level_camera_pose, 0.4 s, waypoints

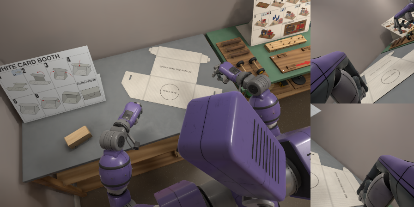R 275 812 612, -33 87 37, -53 -50 69, 0, tips 21 44 80, 17 48 125, 6 43 74, -10 40 66. L -78 811 417, 19 86 47, -31 51 -80, 0, tips 21 -44 80, 18 -46 124, 6 -43 75, -10 -40 66. Base. Camera 960, -1 87 49, 100 1 0
R569703403467587537447450569000t500500500i500500500m500500500r500500500 L481703354519586547469551420000t500500500i500500500m500500500r500500500 B500500500

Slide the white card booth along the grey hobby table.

R558722433487587547489451587000 L502721383529585544453552429000i500499501
